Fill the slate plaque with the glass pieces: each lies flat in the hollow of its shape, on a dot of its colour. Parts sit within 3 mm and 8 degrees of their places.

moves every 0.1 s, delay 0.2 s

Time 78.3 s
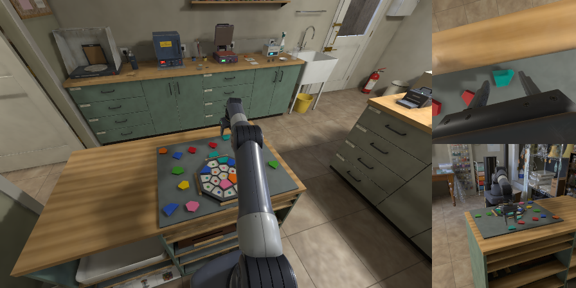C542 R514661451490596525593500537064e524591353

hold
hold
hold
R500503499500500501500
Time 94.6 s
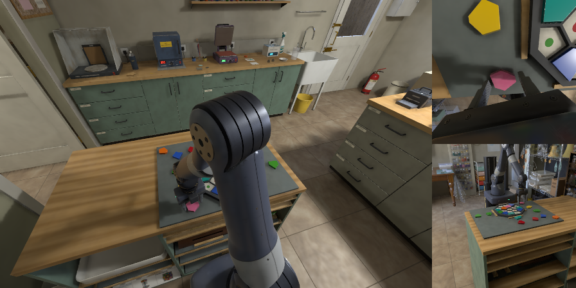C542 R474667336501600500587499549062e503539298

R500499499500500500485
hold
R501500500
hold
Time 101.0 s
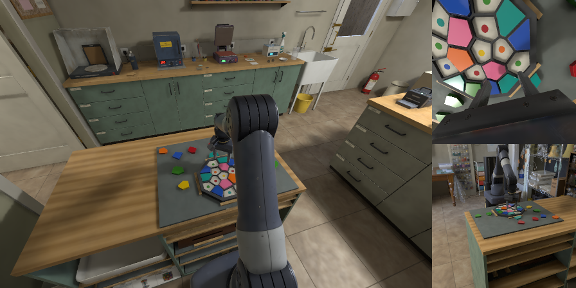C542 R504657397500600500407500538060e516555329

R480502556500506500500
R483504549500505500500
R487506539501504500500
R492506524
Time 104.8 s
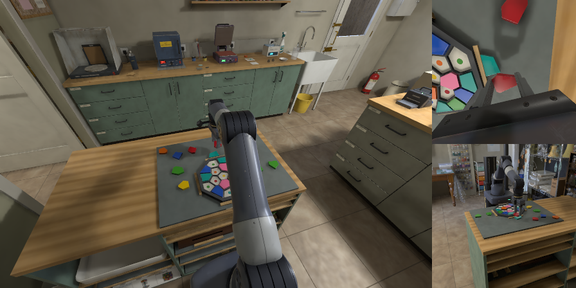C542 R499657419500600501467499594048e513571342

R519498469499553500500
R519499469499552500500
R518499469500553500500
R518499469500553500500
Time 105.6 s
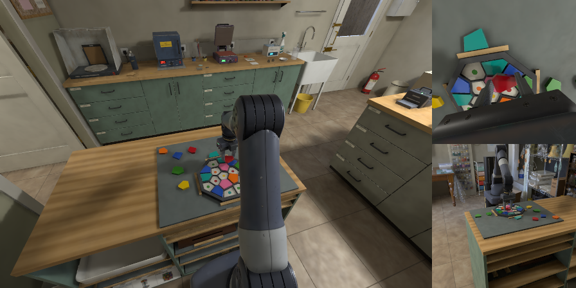C542 R515657392501600500598499522048e522549323

R512505479500535500500
R508506487500523500500
R504506493500512500500
R502505497
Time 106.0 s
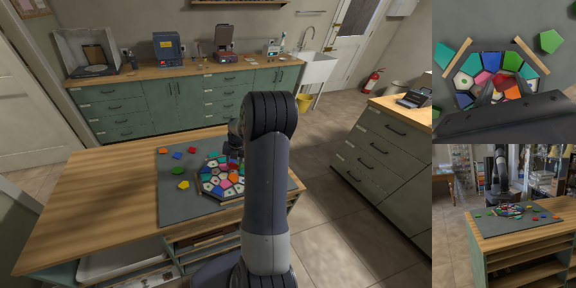C542 R521659383501600500595499469048e524546319

R501504499500501500500
hold
hold
hold
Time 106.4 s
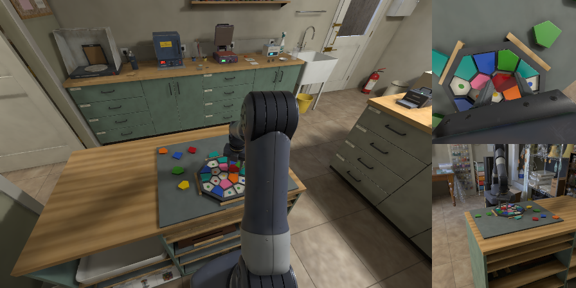C542 R521661382501600499594499466048e524547319

R499501500
R499503500
R500504500
R500504500
R500504499
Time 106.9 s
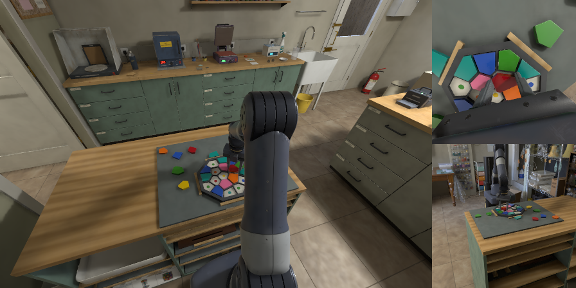C542 R521662382501600499594499466048e524547320

R500503499
hold
hold
hold
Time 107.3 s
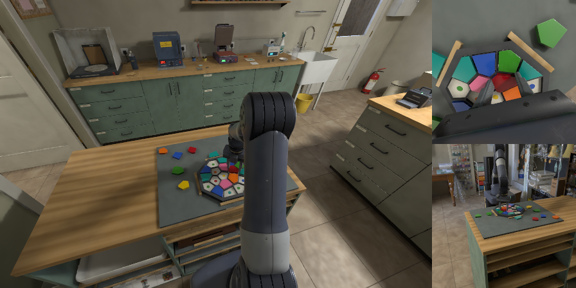C542 R521664382501600499594499466048e524548321

R501500499500500500510
R501500499500500500506
hold
R500499500
hold
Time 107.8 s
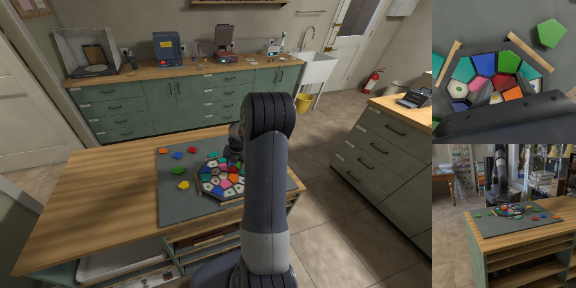C542 R521664382501600499594499466054e524548321

hold
R500500499
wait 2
R500496499
R501492499500501500508
R504488500501502500500
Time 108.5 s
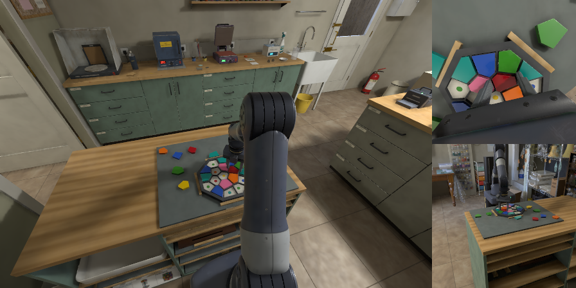C542 R521664382501600499594499466054e524548321

R510486501500505500500
R525487504500514501500
R541491508500524501500
R556495510500532500500
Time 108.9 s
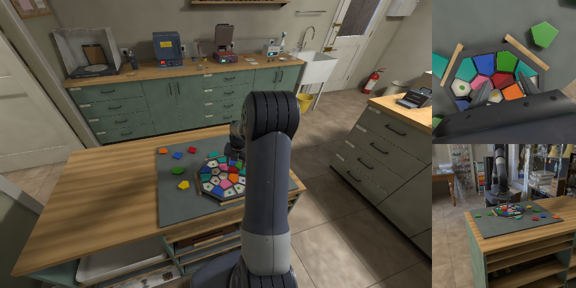C542 R524659383501600500592499460062e527546318

R565499511500538500500
R569500512500541500500
R568502512500540500500
R560504510500535499500
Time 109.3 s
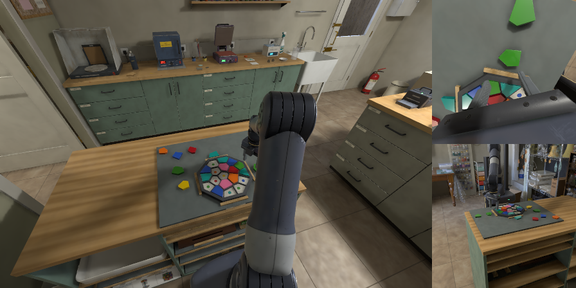C542 R545657387500600500566500425062e535548321

R548506508500528499500
R530506505500518499500
R515506502500509499500
R505504501
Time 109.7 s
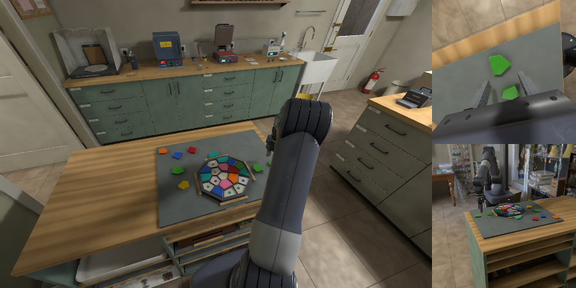C542 R570659392499600499519499402062e547554326

R501502500
hold
hold
hold
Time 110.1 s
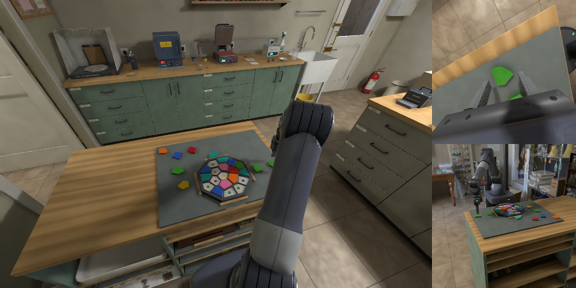C542 R575661393500600499511499401062e549556327

hold
hold
R499500499
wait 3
R499504500
R499509500
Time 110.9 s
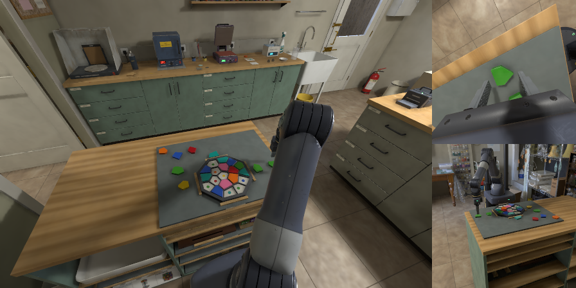C542 R574661393500600499512499401062e549556327

R500513499501500501500
R500514499
R500510499
R500506500
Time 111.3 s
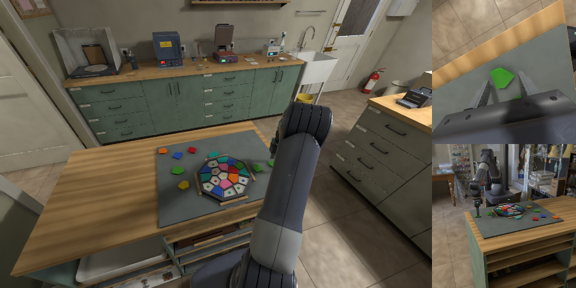C542 R574667393499600500512500401062e550558329

hold
hold
R500499499500499500485
hold
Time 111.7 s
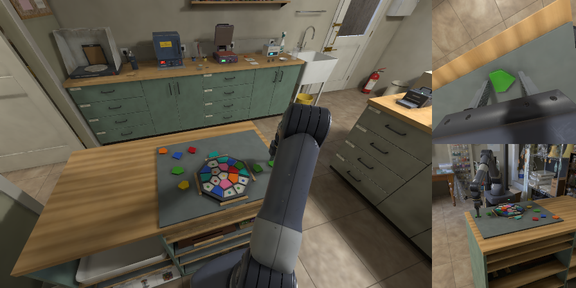C542 R574668393499600500512500401062e550559329

R499499499500500500500
hold
hold
R500499500500500500496
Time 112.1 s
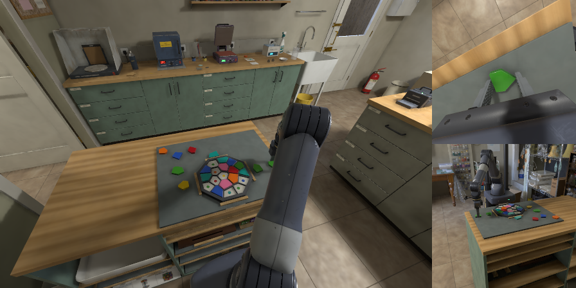C542 R574668393499600500512500401050e550559329

hold
hold
hold
R500494499
R500487498
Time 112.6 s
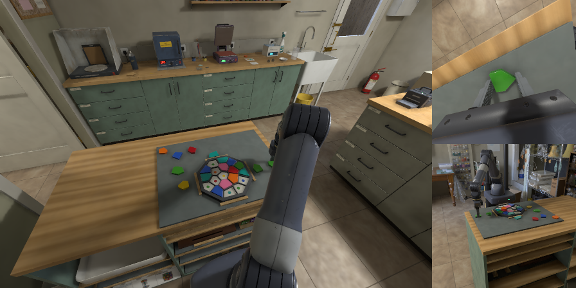C542 R574668393499600500512500401050e550559330

R498479497500497500500
R493475494500493500500
R483478487500482500500
R472484479500469500500
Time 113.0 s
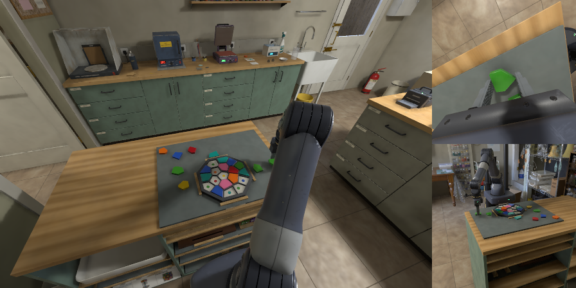C542 R573661392499600500517500401050e549555326

R461491471500457500500
R455496466500450500500
R452499463500446500500
R450500462499445500500
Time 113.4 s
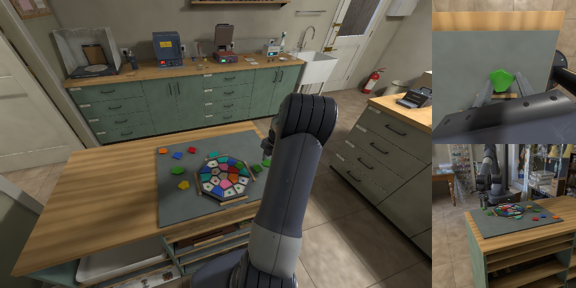C542 R560656383500600500562500422050e543548319

R451501463499446500500
R452502464499446501500
R460504469499454501500
R468506475500463501500
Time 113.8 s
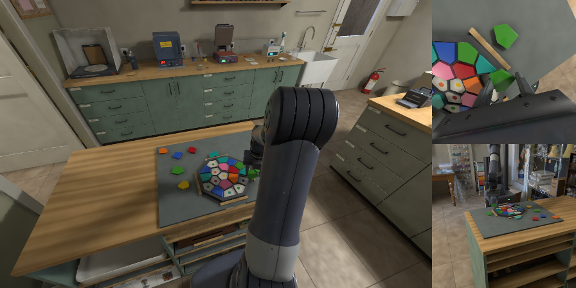C542 R536657364500600499600500502050e531539305

R480507485500477501500
R490506492500488500500
R496505497
R499503499
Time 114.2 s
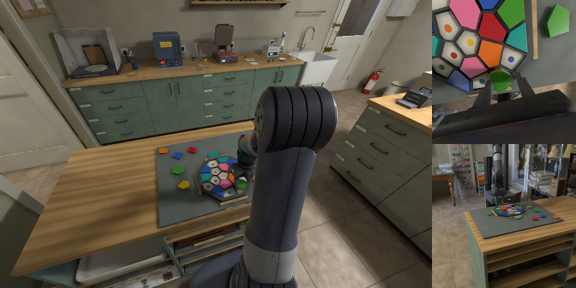C542 R527659357500600499592500539050e527537302

R501502500
hold
hold
hold
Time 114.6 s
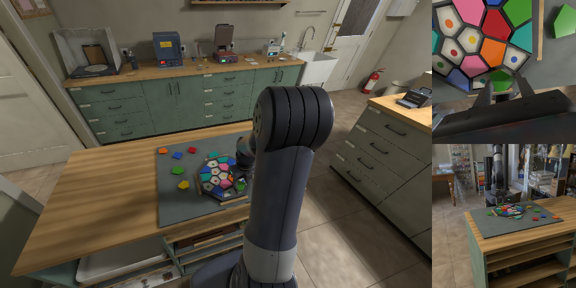C542 R527661357500600499591500541050e527537303

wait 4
R501502501
R501504501500500501500
R500504500
R500504499
R500504499
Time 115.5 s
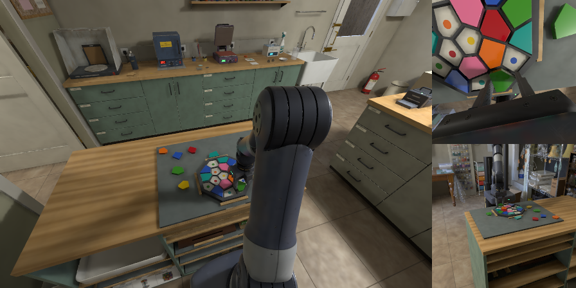C542 R527662357500600499591501541050e527538304

R501505500
R501504500
R500503500
hold
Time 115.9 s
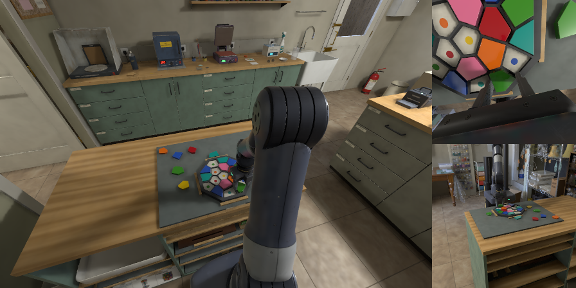C542 R527664357500600499591501541050e527539306

hold
hold
R501500499500500500510
R501500499500500500506
hold
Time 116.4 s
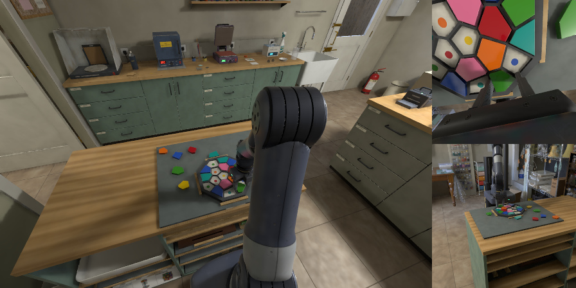C542 R527665357500600499591501541050e527539306

hold
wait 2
R500496500
R500491500500500500497
R502486502
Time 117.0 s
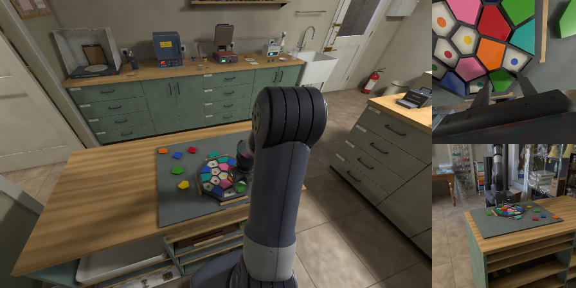C542 R527664357500600499591501541056e527539306

R507484507
R517486519500499500500
R527490531
R537496542500498500500
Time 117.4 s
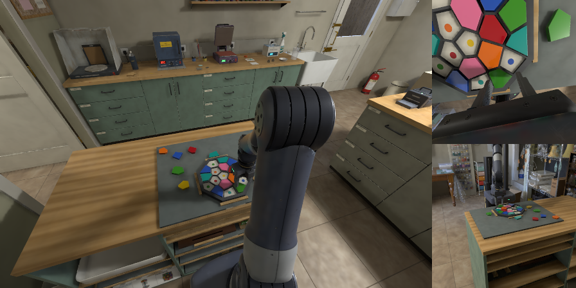C542 R529659360500600499591501541053e527538303

R542501548
R539504544500498499500
R532505536
R521506523
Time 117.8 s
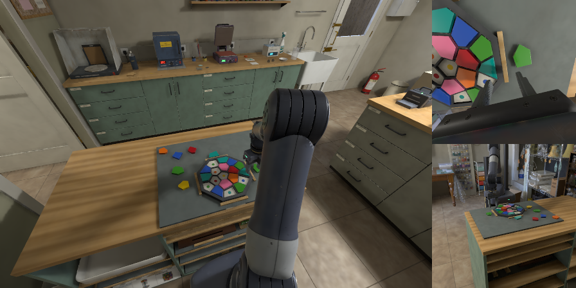C542 R544658378499600499590501543053e534543313

R510507511501500500500
R503504504
R501502501
R500501499
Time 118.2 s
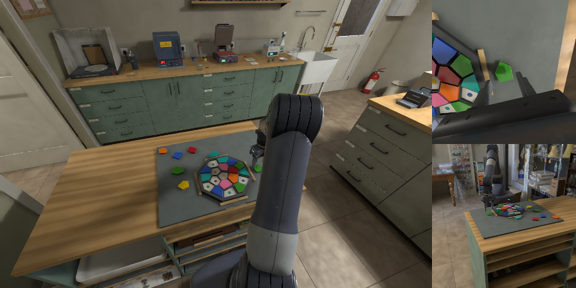C542 R552661387500600499590501544053e538550322

hold
hold
hold
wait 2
R499499499
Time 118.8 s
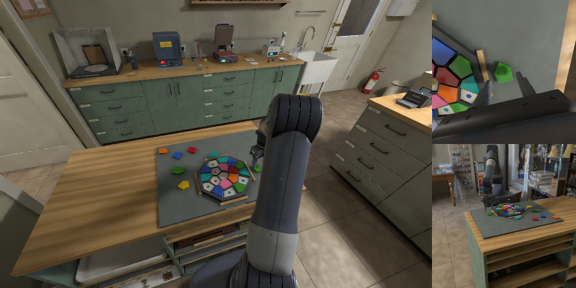C542 R552661387500600499590500544053e538550323

hold
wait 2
R500504499500499500500
R500509500
R500513500
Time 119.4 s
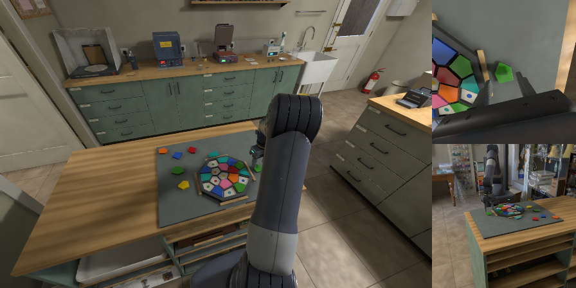C542 R552661387500600500590500544053e538550322

R500514500501499500500
R500511499
R500506499
R500502499
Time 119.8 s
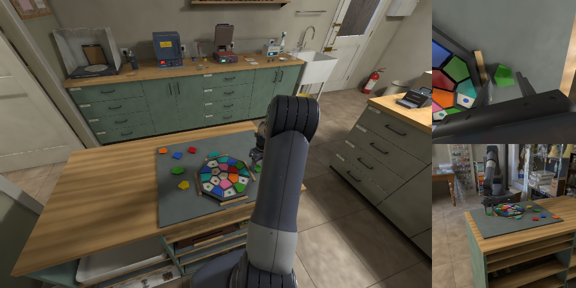C542 R552667387500600500589500546053e539552325

hold
R500500500500500500484
hold
hold
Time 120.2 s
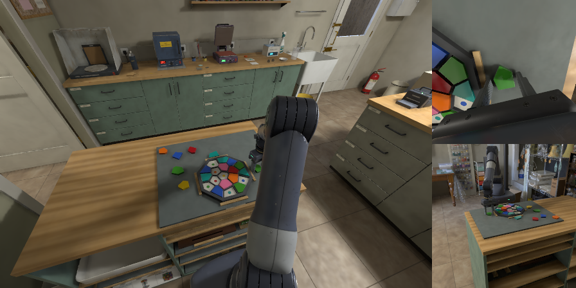C542 R552668387500600500589500546053e539553326

hold
hold
hold
R500494499
R500487498
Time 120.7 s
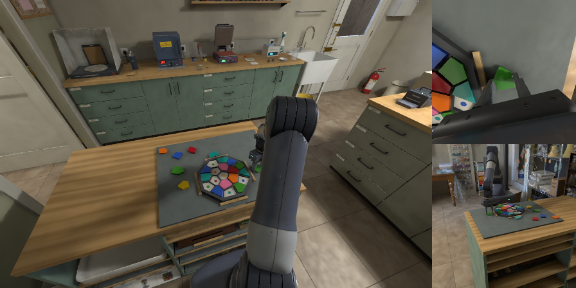C542 R552668387500600500589500546041e539553326

R497479497
R492475495500498500500
R478478490500494500500
R463484483500491500500
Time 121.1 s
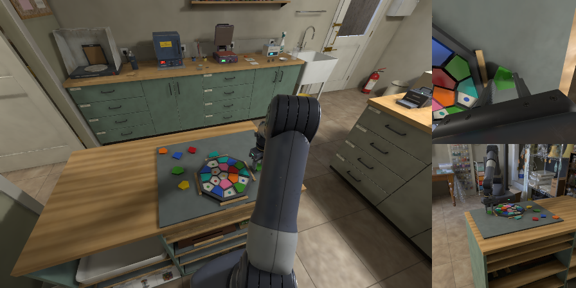C542 R551663387500600500589500546041e538550323

R450491476500488500500
R441497472500486500500
R437500471499485500500
R436500470499484500500
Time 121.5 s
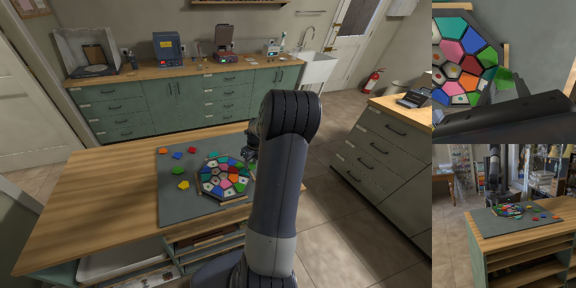C542 R537656380500600500582500557041e531544315

R437501470500484501500
R438502471500485501500
R448504475500487501500
R458506481500490501500
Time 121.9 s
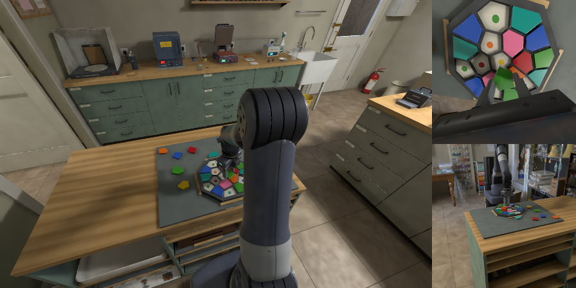C542 R509657367501600500567499575041e520540307

R473507487499494501500
R486507494499497501500
R495505498500498501500
R499503499
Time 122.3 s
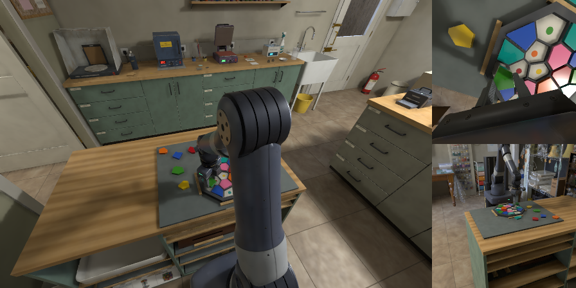C542 R491660358501600500554500584041e512540305

hold
R501500500
hold
hold
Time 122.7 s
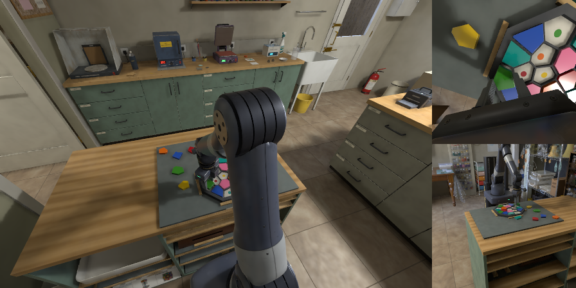C542 R490661358500600500553500585041e511540305

hold
hold
hold
R502500500
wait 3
R500501499
R501503499
